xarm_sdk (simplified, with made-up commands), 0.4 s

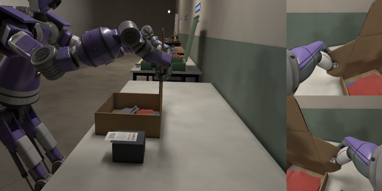R 666 -244 1089, 0 56 -83, 100 0 0, 0, tips 15 39 125, 21 53 125, 4 52 126, -12 52 122. L 669 232 1088, -1 -56 -83, -100 1 0, 0, tips 15 -39 124, 21 -52 125, 4 -53 124, -12 -52 122. Base. Camera 685 -1187 1251, -9 96 -25, 100 9 1
right.set_servo_cartesian([665.8, -243.8, 1089.3, 179.7, -33.8, 90.2])
right.set_gripper_position(0)
right.move_thumb(15.0, 39.1, 124.6)
right.move_index(20.8, 52.8, 124.7)
right.move_middle(4.3, 52.2, 126.2)
right.move_ring(-12.2, 52.3, 121.6)
left.set_servo_cartesian([668.8, 232.1, 1088.2, 179.8, -33.7, -90.4])
left.set_gripper_position(0)
left.move_thumb(15.2, -38.8, 124.0)
left.move_index(21.3, -52.3, 125.1)
left.move_middle(3.7, -52.9, 124.4)
left.move_ring(-12.4, -51.8, 121.9)
base.move(0.0, 0.0, 0.0)

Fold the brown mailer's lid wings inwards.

right.set_servo_cartesian([664.2, -243.8, 1089.2, 179.7, -33.7, 88.2])
right.move_thumb(15.9, 52.2, 120.3)
right.move_index(20.5, 46.8, 122.1)
right.move_middle(4.6, 46.2, 123.2)
right.move_ring(-12.4, 51.1, 121.1)
left.set_servo_cartesian([667.2, 232.0, 1088.3, 179.8, -34.2, -88.4])
left.set_gripper_position(5)
left.move_thumb(16.2, -50.7, 119.5)
left.move_index(20.6, -44.7, 122.2)
left.move_middle(3.8, -50.4, 123.5)
left.move_ring(-11.9, -48.4, 120.8)
base.move(0.0, 0.2, 0.0)
